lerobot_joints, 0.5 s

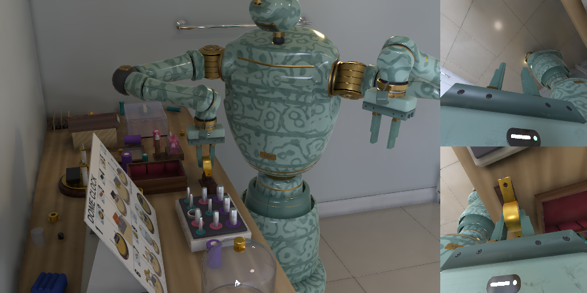R joints 100 40 -94 133 -130 105 24, 377 -131 836, -1 1 -100, 59 -81 -1, 25. L joints 132 75 -91 113 162 -142 76, 428 382 1035, 1 0 -100, -35 -94 0, 34. Torso joints 207. Base. Camera 1548 462 1493, -82 -38 -42, -43 90 1
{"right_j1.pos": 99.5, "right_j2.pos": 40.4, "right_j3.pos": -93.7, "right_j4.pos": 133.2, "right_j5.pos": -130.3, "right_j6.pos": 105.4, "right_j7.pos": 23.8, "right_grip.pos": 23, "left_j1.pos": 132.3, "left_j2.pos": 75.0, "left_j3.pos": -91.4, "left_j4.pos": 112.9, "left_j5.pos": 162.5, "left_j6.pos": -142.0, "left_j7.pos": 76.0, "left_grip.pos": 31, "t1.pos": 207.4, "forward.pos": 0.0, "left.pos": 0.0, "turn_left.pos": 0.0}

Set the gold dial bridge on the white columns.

{"right_j1.pos": 101.9, "right_j2.pos": 56.2, "right_j3.pos": -87.0, "right_j4.pos": 129.4, "right_j5.pos": -126.4, "right_j6.pos": 111.9, "right_j7.pos": 38.6, "right_grip.pos": 1, "left_j1.pos": 132.4, "left_j2.pos": 75.0, "left_j3.pos": -91.4, "left_j4.pos": 112.9, "left_j5.pos": 162.5, "left_j6.pos": -142.0, "left_j7.pos": 76.0, "left_grip.pos": 31, "t1.pos": 207.4, "forward.pos": 0.0, "left.pos": -0.1, "turn_left.pos": 0.0}
